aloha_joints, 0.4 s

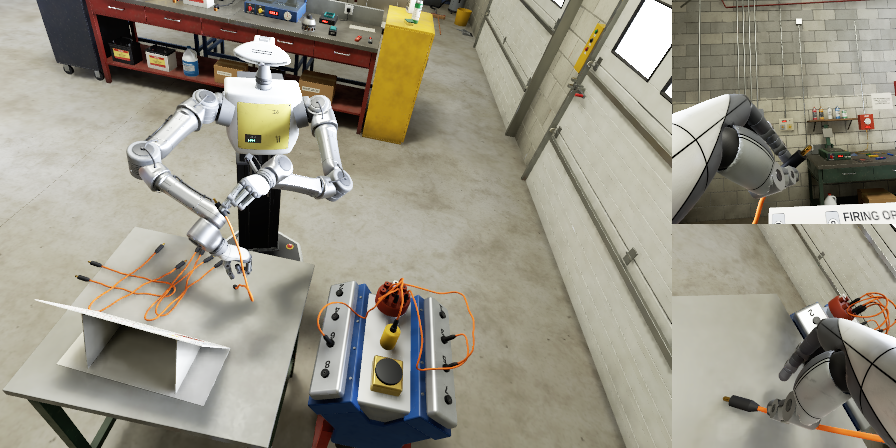R joints 75 47 -76 82 114 -54 -62, 706 -128 104, 13 -1 -99, -14 99 -3, 15, tips 15 29 135, 16 72 136, 7 47 81, -11 43 72. L joints 69 17 -44 88 8 -41 81, 771 -163 465, 45 -74 -50, -72 3 -69, 0, tips 17 -38 134, 17 -61 135, 7 -49 68, -11 -47 60. Torso joints 773. Base. Camera 1633 -133 1200, -71 25 -66, 21 97 14
[1.201, 0.298, -0.762, 1.544, 0.136, -0.711, 1.422, 0.00, 0.017, -0.038, 0.134, 0.017, -0.061, 0.135, 0.007, -0.049, 0.068, -0.011, -0.047, 0.060, 1.312, 0.824, -1.333, 1.432, 1.995, -0.947, -1.082, 0.14, 0.015, 0.029, 0.135, 0.016, 0.072, 0.136, 0.007, 0.047, 0.081, -0.011, 0.043, 0.072, 0.773, 0.000, 0.000, 0.000]

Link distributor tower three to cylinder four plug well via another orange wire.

[1.202, 0.303, -0.769, 1.544, 0.132, -0.706, 1.432, 0.00, 0.015, -0.054, 0.129, 0.019, -0.046, 0.129, 0.007, -0.049, 0.068, -0.011, -0.047, 0.060, 1.232, 0.817, -1.343, 1.433, 1.957, -0.901, -1.105, 0.14, 0.015, 0.029, 0.135, 0.016, 0.072, 0.136, 0.007, 0.048, 0.080, -0.011, 0.043, 0.072, 0.775, 0.000, 0.000, 0.000]
